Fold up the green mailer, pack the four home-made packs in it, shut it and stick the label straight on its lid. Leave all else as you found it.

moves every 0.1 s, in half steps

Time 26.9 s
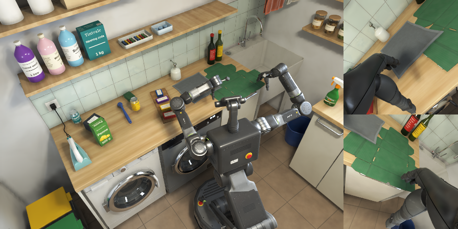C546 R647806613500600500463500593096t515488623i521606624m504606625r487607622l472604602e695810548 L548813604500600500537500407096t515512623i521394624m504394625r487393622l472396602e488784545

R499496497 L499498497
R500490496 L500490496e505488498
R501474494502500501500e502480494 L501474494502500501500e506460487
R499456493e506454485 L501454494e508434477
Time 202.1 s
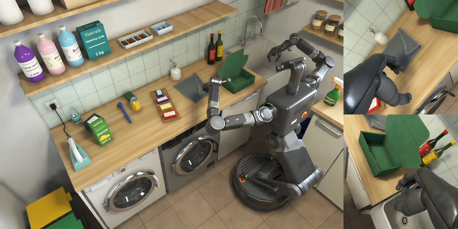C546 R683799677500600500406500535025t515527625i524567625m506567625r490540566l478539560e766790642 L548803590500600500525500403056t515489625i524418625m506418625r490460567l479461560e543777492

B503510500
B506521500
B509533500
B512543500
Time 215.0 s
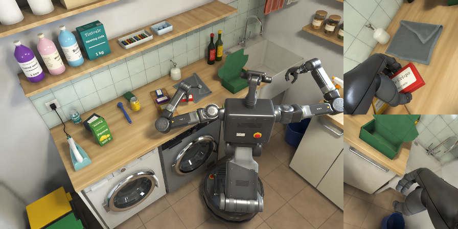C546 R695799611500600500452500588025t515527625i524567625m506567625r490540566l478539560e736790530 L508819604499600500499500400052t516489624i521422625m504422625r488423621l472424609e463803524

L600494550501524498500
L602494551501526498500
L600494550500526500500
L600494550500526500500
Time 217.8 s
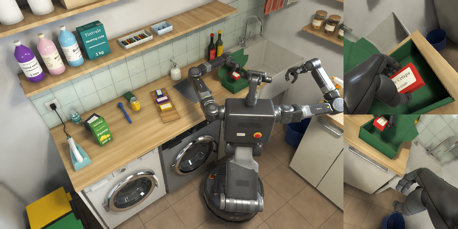C546 R695800612500600500452500588025t515527625i524567625m506567625r490540566l478539560e736790531 L606819664500600500417500444052t515489624i521422625m504422625r488423621l472423609e520773610

hold
hold
hold
L498528499e500504500
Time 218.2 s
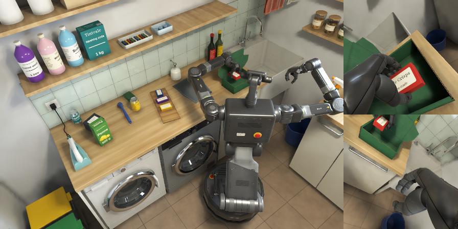C546 R695799612500600500452500588025t515527625i524567625m506567625r490540566l478539560e736790531 L606819664500600500417500444052t515489625i521422625m504422625r487423621l473423609e520773609

Re500500500 L500560500
L498580499
L498582499
L498570499e504530506
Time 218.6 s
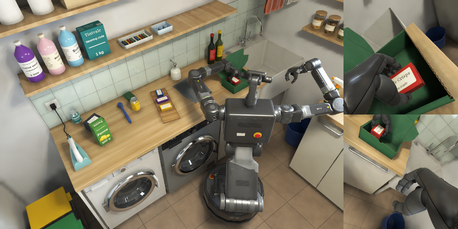C546 R695799612500600500452500588025t515527625i524567625m506567625r490540566l478539560e736790531 L607835665500600500417500444052t515489625i521422625m504422625r487423621l473424609e520779610

L499564497e505524504
L499550497
L496538498502500501500
L496522498t500484498l499500500
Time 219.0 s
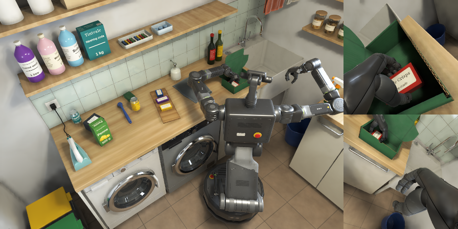C546 R695799612500600500452500588025t515527625i524567625m506567625r490540566l478539560e736790531 L607845665500600500417500444052t515489625i521422625m504422625r487423621l473424609e520784611

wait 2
Lt500488499i500506499m500503499
Lt500496500i500502500m500501500r500501500
Lt500501500i500499500m500499500r500499500l500499500
Lt500501500i500499500m500499500
Lt500501500i500498500m500498500r500498500l500498500
Lt500502500i500498500m500498500r500497500l500497500
Lt500505500i500493500m500493500r500493500l500492500
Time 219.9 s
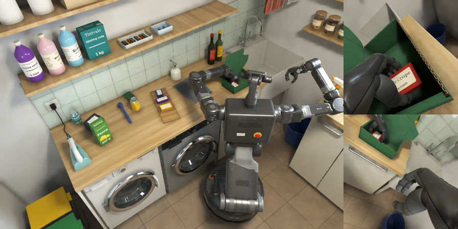C546 R695799612500600500452500588025t515527625i524567625m506567625r490540566l478539560e736790531 L607845664500600500417500444057t516492624i521420625m504420625r487421622l472421609e520784611

Lt500506500i500492500m500492500r500491500l501491500
Lt499502500
hold
L498492499
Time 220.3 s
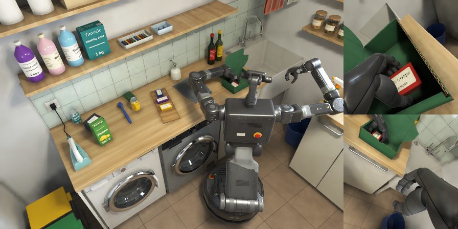C546 R695799612500600500452500588025t515527625i524567625m506567625r490540566l478539560e736790531 L606846664500600500417500444069t515496624i521412625m504412625r487412622l473412609e520784611

L498460499t500499500l500499500
L498424499
L495404496l499498499
L489406491e490452489
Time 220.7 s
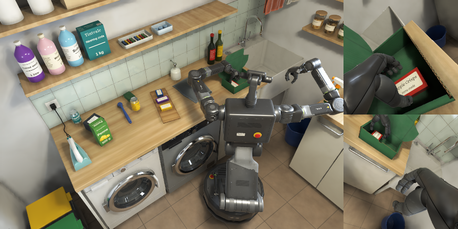C546 R695799612500600500452500588025t515527625i524567625m506567625r490540566l478539560e736790531 L606834665500600500417500444068t515495624i521412625m504412625r487411622l473411609e519780610

L474412480500498500500
L458424466500494500500l500501501
L438446451498484499500l501502501
L424464439498476499500l501501501
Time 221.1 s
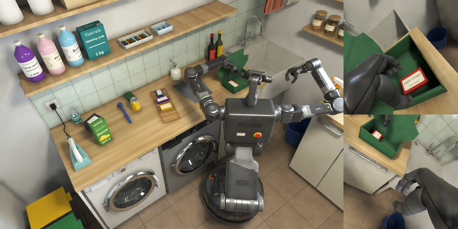C546 R695800612500600500452500588025t515527625i524567625m506567625r490540566l478539560e736790530 L599819659500600500420500440068t515495624i521412625m504412625r487411622l473410609e511771606

L415482428500470500500l500499500
L413490423500468500500e415480439
L413494423500466500500e421482435
L412494427497466501500
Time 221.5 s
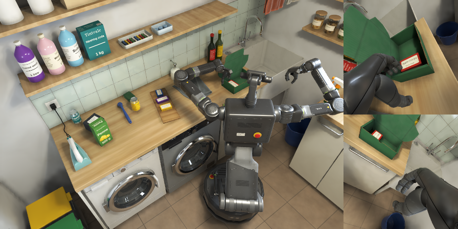C546 R695799612500600500452500588025t515527625i524567625m506567625r490540566l478539560e736790530 L582816644501600501435501424068t515495624i521412625m504412625r487411622l473410609e494767594

L407496433497466501500
L403496443497468501500
L397498455499470502500
L393498465500474500500
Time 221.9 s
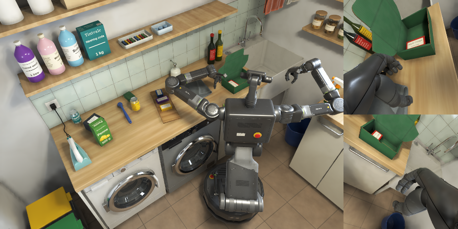C546 R695799612500600500452500588025t515527625i524567625m506567625r490540566l478539560e736790530 L563816633500600501454501411068t515495624i521412625m504412625r487411622l473410609e479770579

L390500472500474500500
L386500472497474501500
L388500471497474501500
L388500471499474502500
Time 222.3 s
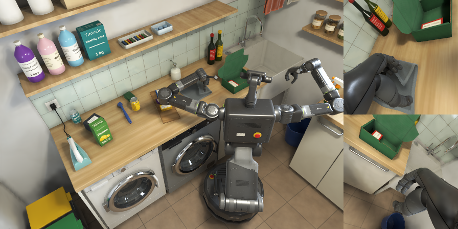C546 R695799611500600500452500588025t515527625i524567625m506567625r490540566l478539560e736790530 L541816627501600500471500404068t515495624i521412625m504412625r487411622l473410609e467780561

L390500472499474502500
L389500474499474502500
L391498475500476500500
L391500475500476500500e495556421
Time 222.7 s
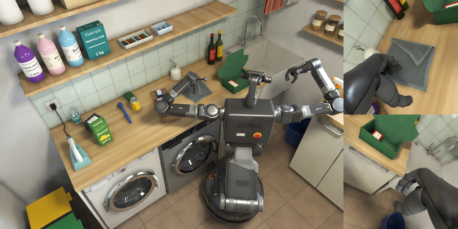C546 R695799611500600500452500588025t515527625i524567625m506567625r490540566l478539560e736790530 L518816621500600501489501401068t515495624i521412625m504412625r487411622l473410609e462790543

L390500472499474502500e498556429
L390500472499474502500e504550436
L389498474499474502500e506542441
L389500474500474500500e509538445
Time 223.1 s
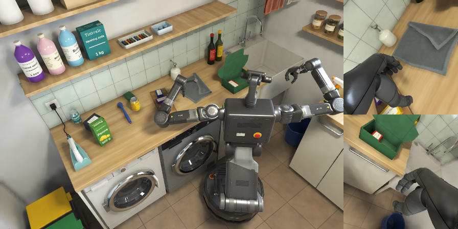C546 R695799611500600501452499588025t515527625i524567625m506567625r490540566l478539560e736790530 L496816616500600501507501400068t515495624i521412625m504412625r487411622l473410609e462800529

L389502474498474499500e509534454
L393500475499474502500e510526463
L397506475499476502500e511526465
L407516477499478502500
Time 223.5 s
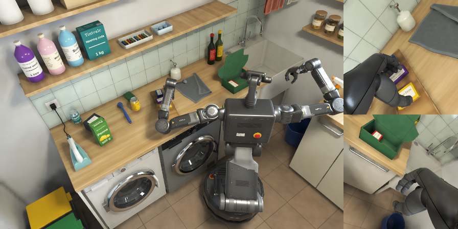C546 R695799611500600501452500588025t515527625i524567625m506567625r490540566l478539560e736790531 L474817610501600500524500403068t515495624i521412625m504412625r487411622l473410609e464807520

L431542483499484502500
L458560491499490502500
L481548498500494500500
hold
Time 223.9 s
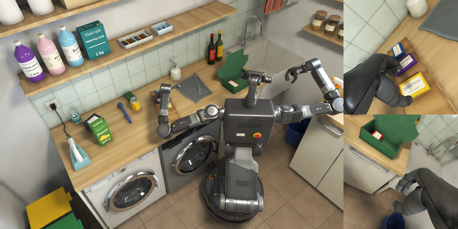C546 R695799611500600500452500588025t515527625i524567625m506567625r490540566l478539560e736790530 L464826608500600500532500405068t515495624i521412625m504412625r487411622l473410609e466810514

L501502503
L502498501
hold
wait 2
L503498503
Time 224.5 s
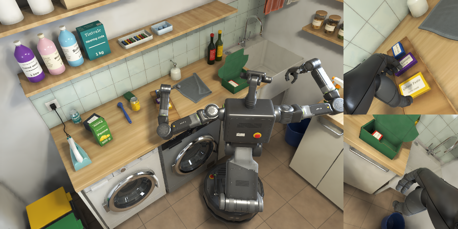C546 R695799611500600500452500588025t515527625i524567625m506567625r490540566l478539560e736790530 L464826608500600500533500406068t515495624i521412625m504412625r487411622l473410609e466810513

hold
hold
L501500503
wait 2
L502528501e506514492
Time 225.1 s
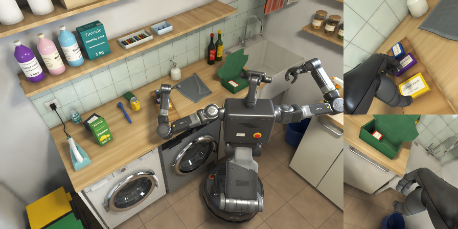C546 R695799611500600500452500588025t515527625i524567625m506567625r490540566l478539560e736790530 L464826608500600500533500406068t515495624i521412625m504412625r487411622l473410609e466810514

L502554501e509518484
L502566501e511518481
L501560503e509512480
L499552502e508510482
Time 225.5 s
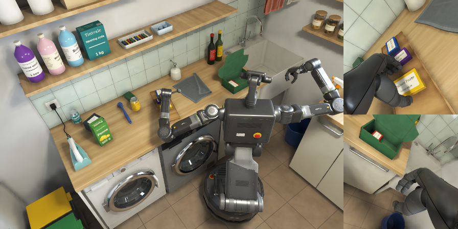C546 R695799611500600501452500588025t515527625i524567625m506567625r490540566l478539560e736790531 L464838608500600500533500406068t515495624i521412625m504412625r487411622l473410609e468813510

L499544502e506506487
L500528500e505508493
L501510503e502502496
hold
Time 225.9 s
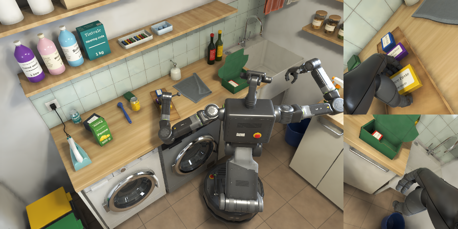C546 R695799611500600500452500588025t515527625i524567625m506567625r490540566l478539560e736790531 L464844608500600500533500406068t515495624i521412625m504412625r487411622l473410609e469814509

hold
hold
Lt500495500i500505500m500505500r500505500l500505500
hold
Li500505500m500505500r500505500l500505500
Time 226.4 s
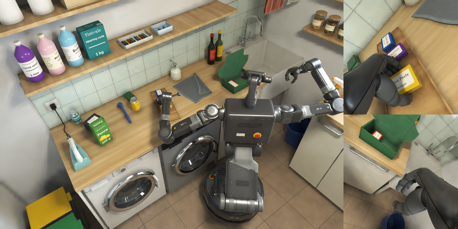C546 R695799611500600500452500588025t515527625i524567625m506567625r490540566l478539560e736790530 L464844608500600500533500406061t515492624i521415625m504416625r487415622l473414609e469814509

Lt500496500i500505500m500505500r500505500l500505500
Lt500496500i500505500m500505500r500505500l500506500
Lt500496500i500505500m500505500r500505500l500505500
Lt500501500i500505500m500505500r500505500l500505500
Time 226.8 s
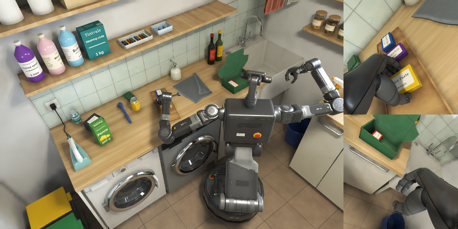C546 R695799611500600500452500588025t515527625i524567625m506567625r490540566l478539560e736790530 L464844608500600500533500406053t515489625i521421625m504421625r487421622l473421609e469814509

Lt500498500i500501500m501500500r500505500
Lt500491500i500502500m501500500r500503500
Lt501484498i500504499m500501499r500501500
Lt500483498i500506499m500503499
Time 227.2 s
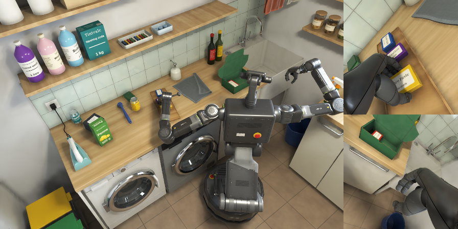C546 R695799611500600500452500588025t515527625i524567625m506567625r490540566l478539560e736790530 L464844608500600500533500406051t516487625i521422625m504421625r487423622l473424609e469814509

Lt500484498i500508499m500505499l500501500
Li500509499m500506499r501503499l500502500
hold
Lt499485498
L502494501r500502500
L503468503
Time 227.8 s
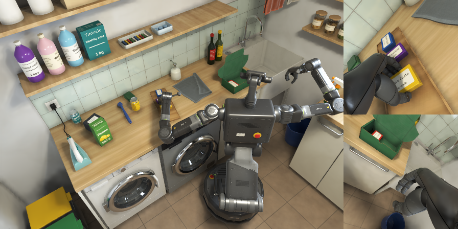C546 R695799611500600500452500588025t515527625i524567625m506567625r490540566l478539560e736790530 L464843608500600500533500406049t516486624i521422625m504422625r488423622l473425609e469814509

L508436506
L517412512e485482535
L528406516500502500500e483480545
L547414523500508500500e482474551
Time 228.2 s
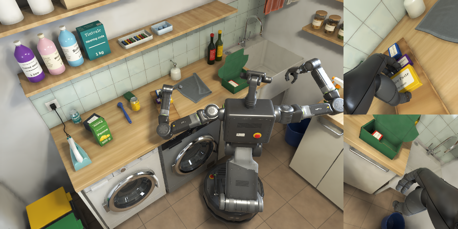C546 R695799611500600500452500588025t515527625i524567625m506567625r490540566l478539560e736790531 L467829610500600500533500405049t516486624i521422625m504422625r487423622l473425609e466810515

L567432527499512502500e482468551
L588458527499518502500e486470548
L604478527500524500500
L613490527500528500500
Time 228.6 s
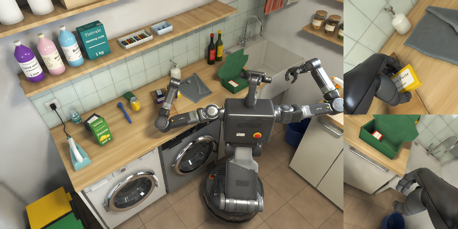C546 R695799611500600500452500588025t515527625i524567625m506567625r490540566l478539560e735790531 L486819615500600500519500402049t516486624i521422625m504422625r487423622l473425609e463804524

L614494528498528499500t498485498
L616494529498528499500
L616494529501528498500
L615494526501528498500
